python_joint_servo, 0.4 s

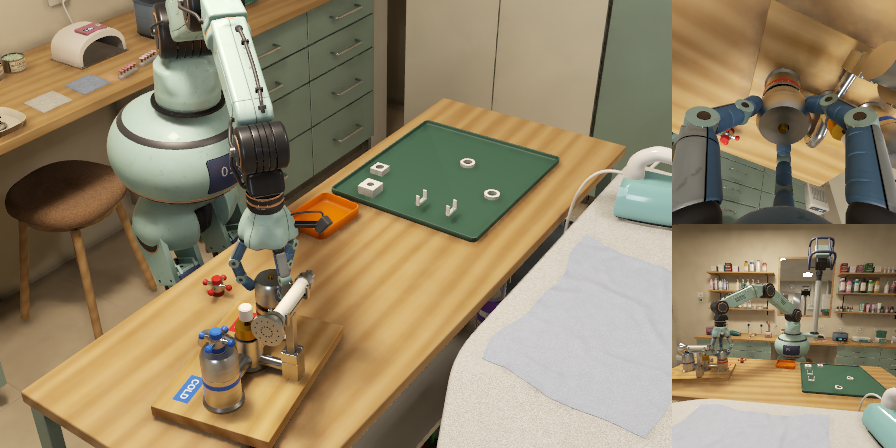R joints 36 54 60 3 63 50, 532 -382 126, 0 0 -100, 6 -100 0, 52, tips 0 -33 147, 29 17 147, -30 17 146. Torso joints 317. Base. Camera 1329 -1264 996, -51 67 -54, 81 59 -2
arm.servo_j([0.620, 0.944, 1.042, 0.053, 1.092, 0.870])
arm.gripper.move(0.052)
arm.move_thumb(0.000, -0.033, 0.147)
arm.move_index(0.029, 0.017, 0.147)
arm.move_middle(-0.030, 0.017, 0.146)
torso.move(0.317)
base.move(0.000, 0.000, 0.000)

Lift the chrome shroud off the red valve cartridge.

arm.servo_j([0.628, 0.871, 1.012, 0.051, 1.196, 0.868])
arm.gripper.move(0.037)
arm.move_thumb(0.000, -0.020, 0.142)
arm.move_index(0.012, 0.007, 0.140)
arm.move_middle(-0.014, 0.008, 0.140)
